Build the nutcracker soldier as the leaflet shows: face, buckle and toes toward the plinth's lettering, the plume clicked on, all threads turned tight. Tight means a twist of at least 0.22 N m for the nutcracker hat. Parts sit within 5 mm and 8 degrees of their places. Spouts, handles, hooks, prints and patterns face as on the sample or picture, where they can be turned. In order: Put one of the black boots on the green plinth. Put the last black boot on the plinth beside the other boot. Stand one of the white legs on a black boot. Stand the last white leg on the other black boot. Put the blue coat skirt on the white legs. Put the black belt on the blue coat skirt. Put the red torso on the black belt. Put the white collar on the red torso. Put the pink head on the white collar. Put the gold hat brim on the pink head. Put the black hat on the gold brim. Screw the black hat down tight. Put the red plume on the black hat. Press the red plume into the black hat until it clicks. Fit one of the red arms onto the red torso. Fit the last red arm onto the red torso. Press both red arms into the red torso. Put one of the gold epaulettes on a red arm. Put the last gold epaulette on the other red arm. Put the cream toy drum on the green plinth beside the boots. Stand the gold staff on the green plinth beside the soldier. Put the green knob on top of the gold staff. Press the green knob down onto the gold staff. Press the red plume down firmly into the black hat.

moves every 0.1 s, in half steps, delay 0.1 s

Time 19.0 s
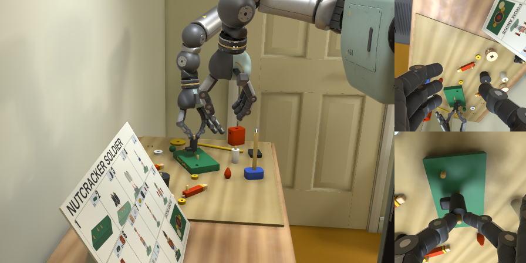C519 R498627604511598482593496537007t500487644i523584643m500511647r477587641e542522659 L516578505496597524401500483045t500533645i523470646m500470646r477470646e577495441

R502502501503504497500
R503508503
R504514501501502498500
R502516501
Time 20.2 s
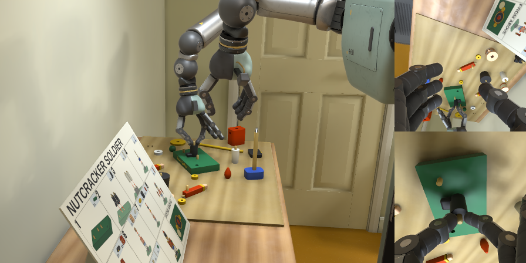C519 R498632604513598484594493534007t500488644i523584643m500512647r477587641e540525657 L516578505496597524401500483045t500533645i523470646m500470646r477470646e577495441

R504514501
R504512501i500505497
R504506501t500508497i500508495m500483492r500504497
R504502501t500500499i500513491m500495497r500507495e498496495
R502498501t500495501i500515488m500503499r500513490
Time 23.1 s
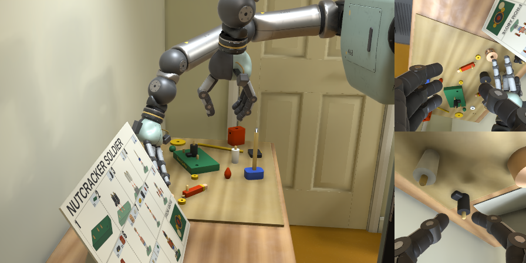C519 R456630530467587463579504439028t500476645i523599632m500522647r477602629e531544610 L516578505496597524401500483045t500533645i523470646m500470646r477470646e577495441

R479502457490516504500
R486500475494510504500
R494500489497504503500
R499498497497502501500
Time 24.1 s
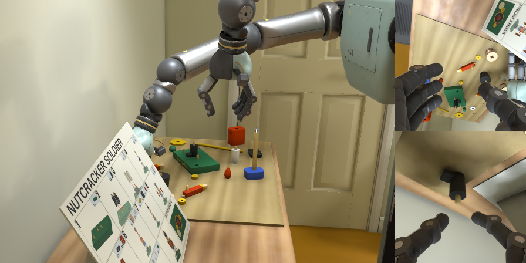C519 R451632521461583461572500430028t500476645i523599632m500522647r477602629e534549597 L516578505496597524401500483045t500533645i523470646m500470646r477470646e577495441

hold
hold
hold
R504506506
R503516508497498501500t500503500i500503497m500498500
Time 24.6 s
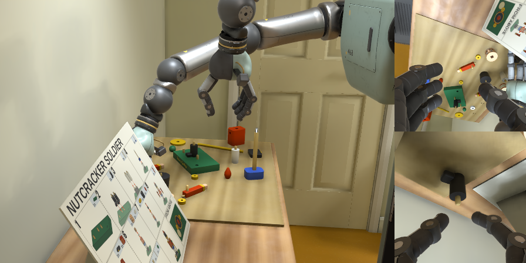C519 R451632521461583461572500430028t500476645i523599632m500522647r477602629e534549597 L516578505496597524401500483045t500533645i523470646m500470646r477470646e577495441

R503522508t500506500m500495500
R504520506
R503514503m500495500
R504510501t500504499i500503497m500495499
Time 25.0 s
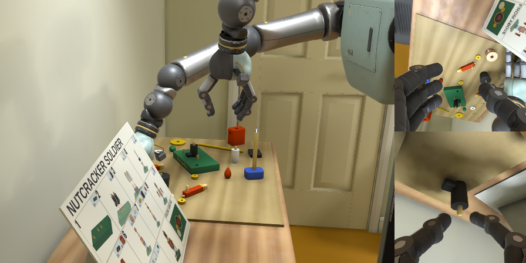C519 R451636522461583459572500431021t500480645i523599632m500519647r477602629e535551598 L516578505496597524401500483045t500533645i523470646m500470646r477470646e577495441

R504504501t500502500i500504497m500499500
R503502503t500505500m500497500
Rt500505500m500496500
R505500504t500505500
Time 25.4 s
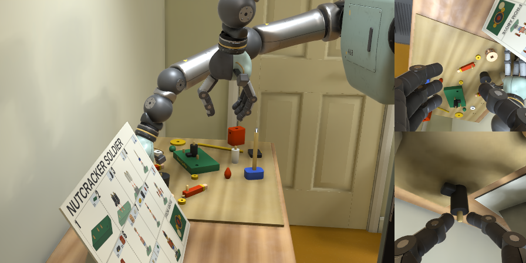C519 R451638522461583459572500431014t500484645i523601631m500516646r477602629e535553596 L516578505496597524401500483045t500533645i523470646m500470646r477470646e577495441

Rt500505500m500495500
Rt500501500m500499500
Rt500504498i500498501m500493497r500499501
Rt500508496i500495504m500487494r500496503
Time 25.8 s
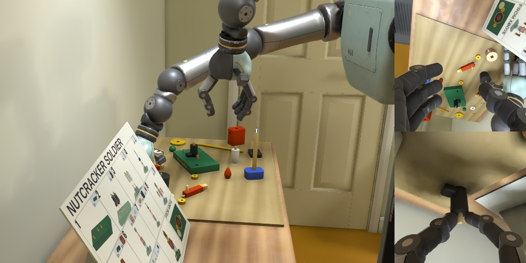C519 R451638522461583459572500431008t500487645i523602629m500513647r477602629e535553597 L516578505496597524401500483045t500533645i523470646m500470646r477470646e577495441

Rt500510495i500494505m500484492r500492506
Ri500494505
R503496503i500494505r500494505
R503490503i500493505r500493504
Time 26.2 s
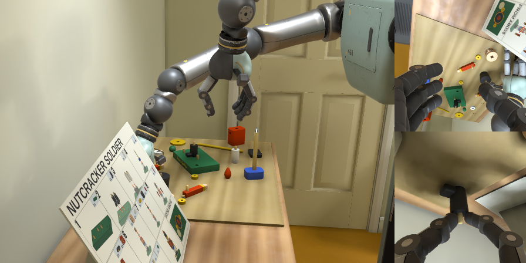C519 R451638522461583459572500431007t500489644i523596635m500513647r477595635e535553596 L516578505496597524401500483045t500533645i523470646m500470646r477470646e577495441

R504478506502498501500i500493504r500493504
R503464519505490504500i500493504r500493504
R502454533507482509500i500493504r500493504
R499452556514470514500i500493504r500494504e483454558
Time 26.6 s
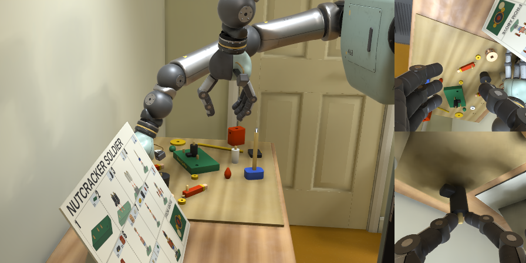C519 R451633524461583460576503435007t500489644i523588640m500513647r477588640e533548603 L516578504496597524401500483045t500533645i523470646m500470646r477470646e577495441

R498458575519460518500i500493504r500493504 Le498494506
R496468591521454523500i500493504r500493503
R497478602524448525500
R498484607526446526500
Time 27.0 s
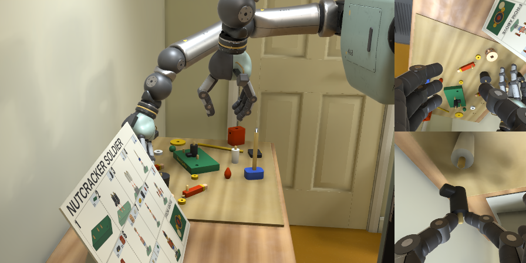C519 R450626538461583459588520457007t500489644i523581644m500513647r477581644e531540616 L516578505496597524401500483045t500533645i523470646m500470646r477470646e577494441

R496486606524446525500
R499488603524448525500
R505488599523448524500
R518488594522448520500
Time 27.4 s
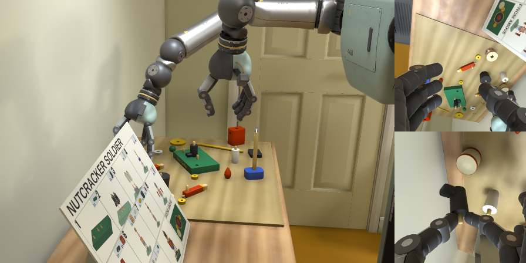C519 R449623561461583460591542501007t500489644i523578645m500513647r477578645e532531633 L516578505496597524401500483045t500533645i523470646m500470646r477470646e577494441

R535486585523448513500e517474554
R552484575523444503500e518472546
R568488562520442493500e512480529
R578488547517442485500e507482514
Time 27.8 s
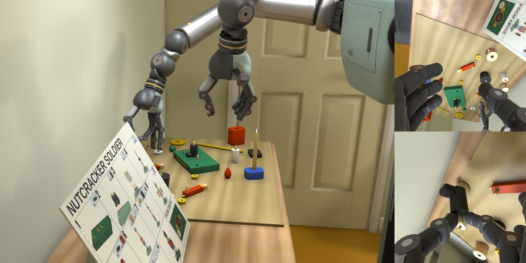C519 R456620579470586459577547543007t500489644i523578645m500513647r477578645e536524647 L516578505496597524401500483045t500533645i523470646m500470646r477470646e577494441

R585488536515444478500e501480496
R591488532512454470500e498482488
R596488530508466464500e495490481
R594492529506478459500e492496477
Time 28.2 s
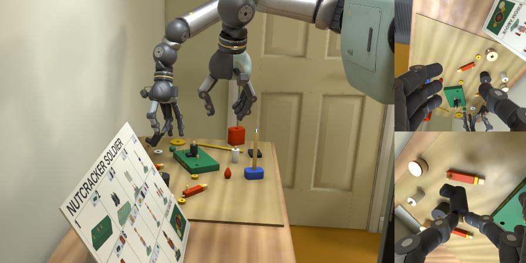C519 R474618589499593462559531575007t500489644i523578645m500513647r477578645e538519650 L516578505496597524401500483045t500533645i523470646m500470646r477470646e577494441

R591500530505486455500e487510473
R578512525505492457500
R565526520503494460500
R545534512504494469500e476542443
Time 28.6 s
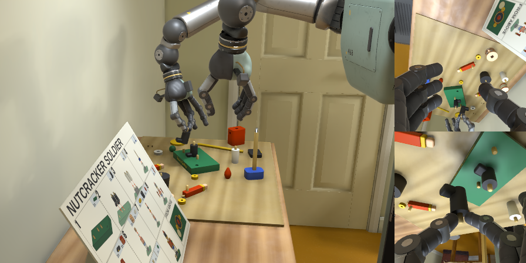C519 R493618596532589467556511582007t500489644i523578645m500513647r477578645e537520647 L516578505496597524401500483045t500533645i523470646m500470646r477470646e577494441

R529538508503496477500
R514530502501498487500
R507518503
R504506501
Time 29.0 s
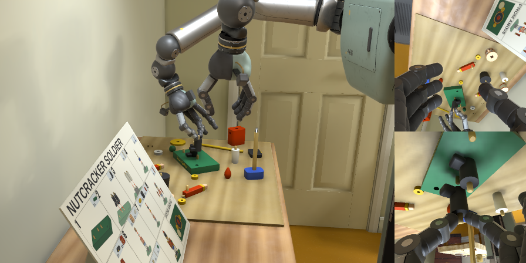C519 R500626597547583469554500584007t500489644i523578645m500513647r477578645e533527638 L516578505496597524401500483045t500533645i523470646m500470646r477470646e577494441

hold
hold
hold
hold
hold
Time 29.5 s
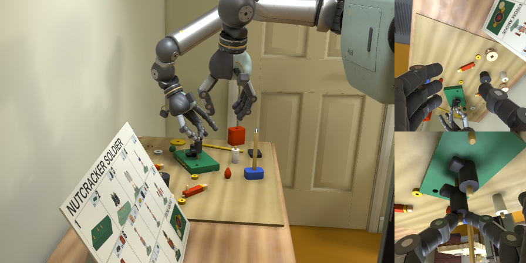C519 R500627597548583470554500584007t500489644i523578645m500513647r477578645e533528638 L516578505496597524401500483045t500533645i523470646m500470646r477470646e577494441

R504500500
R503500497
hold
hold
R504498501
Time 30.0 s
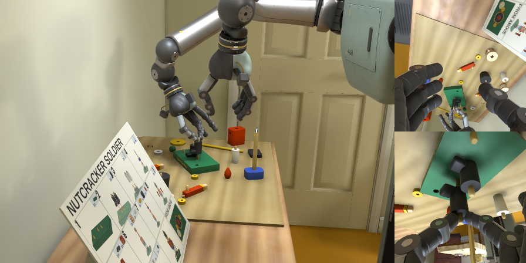C519 R500627597548583470554500584007t500489644i523578645m500513647r477578645e533528637 L516578505496597524401500483045t500533645i523470646m500470646r477470646e577494441

hold
R504498501502498501500
R502498501502496501500
R503500499504492501500
R503500499508488501500
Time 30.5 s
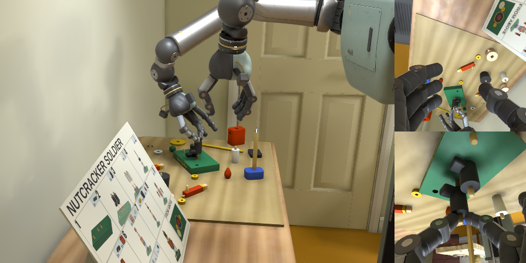C519 R500627597548583471552499585007t500489644i523578645m500513647r477578645e533528636 L516578505496597524401500483045t500533645i523470646m500470646r477470646e577494441

R501500498508488501500
R501498498506490500500
hold
R504498501502498501500
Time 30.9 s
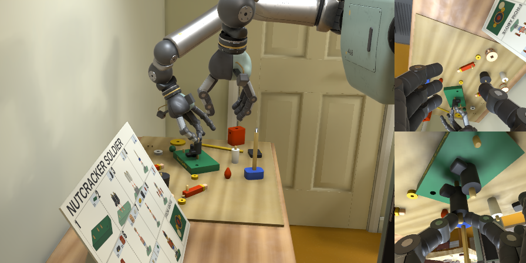C519 R499627597550584480545495589007t500489644i523578645m500513647r477578645e531527629 L516578505496597524401500483045t500533645i523470646m500470646r477470646e577494441

hold
hold
hold
R503502499498500499500t500512495m500479490
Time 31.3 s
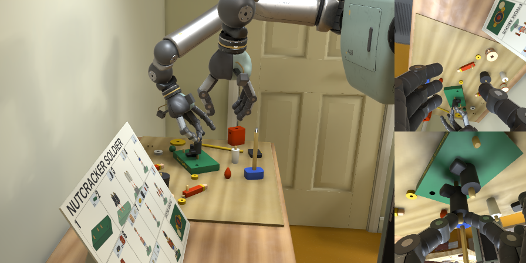C519 R499627597550585480545494589007t500489644i523578645m500513647r477578645e531527628 L516578505496597524401500483045t500533645i523470646m500470646r477470646e577494441

R503504499t500513494m500478489
R504506501
R504506501
R504510501
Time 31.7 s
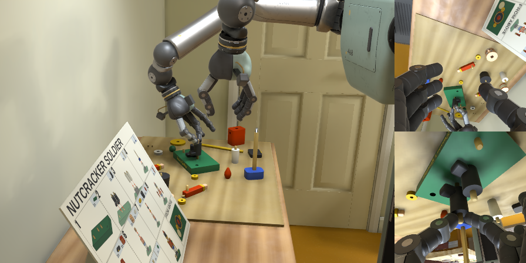C519 R499628597550584480545495589007t500489644i523578645m500513647r477578645e531528628 L516578505496597524401500483045t500533645i523470646m500470646r477470646e577494441

R504514501
R504516501
R504518500
R504520500
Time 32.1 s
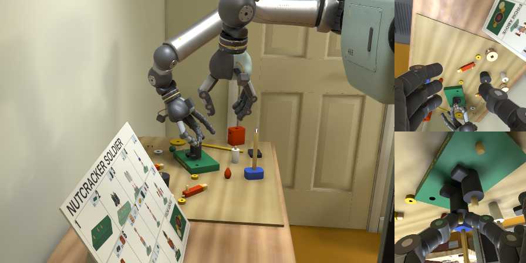C519 R499631597550584480545495589007t500489644i523578645m500513647r477578645e531530627 L516578505496597524401500483045t500533645i523470646m500470646r477470646e577494441

R506520502
R506518500
R506516500
R508516501500500500500
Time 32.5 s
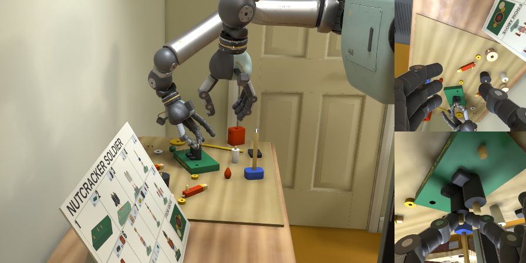C519 R499633597550584479545495589007t500490644i523578645m500514647r477578645e531531627 L516578505496597524401500483045t500533645i523470646m500470646r477470646e577494441

hold
hold
R506514500
R506510500
R506506500
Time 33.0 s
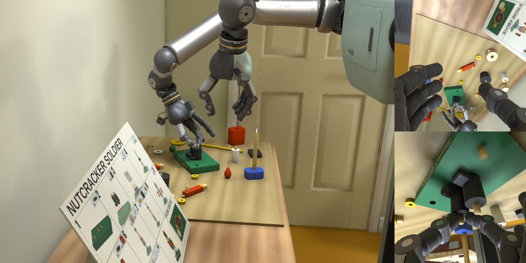C519 R499633597550584479545495589007t500490644i523578645m500514647r477578645e531531627 L516578505496597524401500483045t500533645i523470646m500470646r477470646e577494441

R506504500500496500500
R504502500500490500500
R504502500500486500500
R504502500500488500500
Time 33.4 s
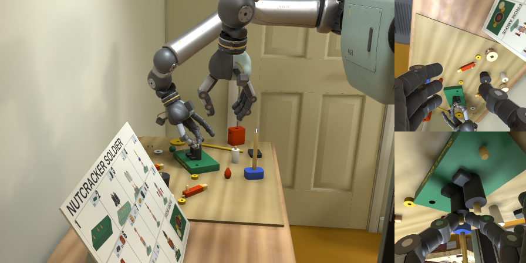C519 R499633597551584481542495591007t500490644i523578645m500514647r477578645e531531625 L516578505496597524401500483045t500533645i523470646m500470646r477470646e577494441

R504502500500490500500
R504502500499492502500
hold
hold
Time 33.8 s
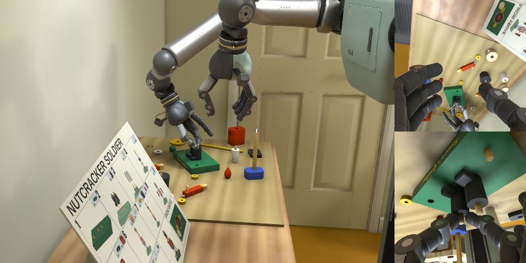C519 R499633596552584485535495593007t500490644i523578645m500514647r477578645e531530622 L516578505496597524401500483045t500533645i523470646m500470646r477470646e577494441

R504500501
Ri500500499
R504498501t500507496i500506496m500483492r500506497
R504496501t500499499i500514492m500494497r500516492
Rt500493501i500519489m500502500r500521488
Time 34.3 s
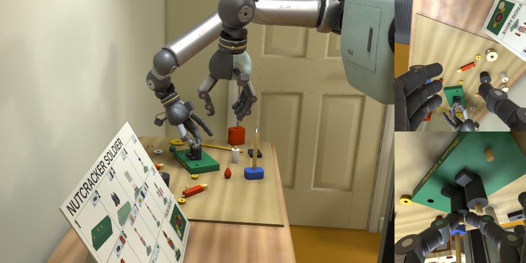C519 R499632596552584485535495594007t500490644i523578645m500514647r477578644e531530622 L516578505496597524401500483045t500533645i523470646m500470646r477470646e577494441

R503492499t500492501i500517489m500503500r500517489
R503484499500502500500t500492502i500513490m500504501r500511491
R501474496502504501500t500496501
R494466489506512502500t500495500m500504500
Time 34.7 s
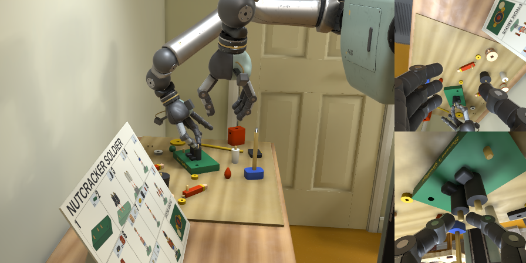C519 R499630596551584485536495593016t500482645i523600632m500516647r477598633e531528622 L516578505496597524401500483045t500533645i523470646m500470646r477470646e577494441

R485460479510524506500t500495500m500506500r500506494
R474468468513538510500
R467478459516546513500
R460490449516554513500r500504496
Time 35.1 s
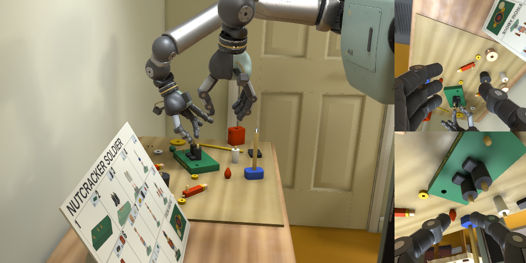C519 R495624591545588482551491586025t500478645i523602629m500521647r477599633e531525624 L516578505496597524401500483045t500533645i523470646m500470646r477470646e577494441

R458500444516558513500
R458506444513558512500
R456506443510558513500
R457508446508558512500
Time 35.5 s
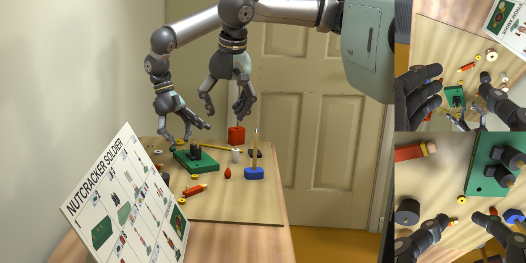C519 R485624579528593478582489556028t500477645i523602629m500522647r477598633e531528625 L516578505496597524401500483045t500533645i523470646m500470646r477470646e577494441

R457508446504558512500r500504496
R457508446500560511500
R456508443498562510500
R455508441496564509500
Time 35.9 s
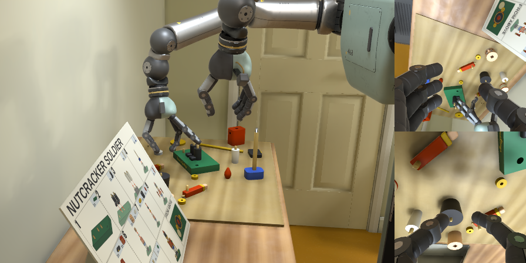C519 R475626567509596474599494515028t500477645i523602629m500522647r477598633e531534623 L516578505496597524401500483045t500533645i523470646m500470646r477470646e577494441

R455508441492562510500r500504496
R457508446490560509500
R460508449488556508500
R466506456489546506500r500506494
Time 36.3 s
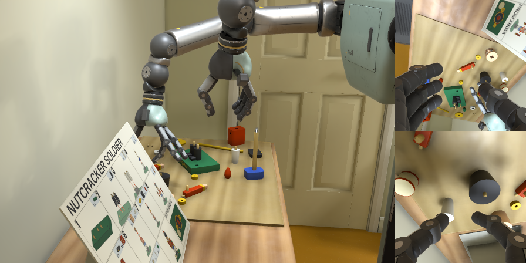C519 R464628554490595470595500468028t500477645i523602629m500522647r477598633e531540618 L516578505496597524401500483045t500533645i523470646m500470646r477470646e577494441

R472504467490536504500
R483502478492524503500
R494502489495514502500r500504496
hold
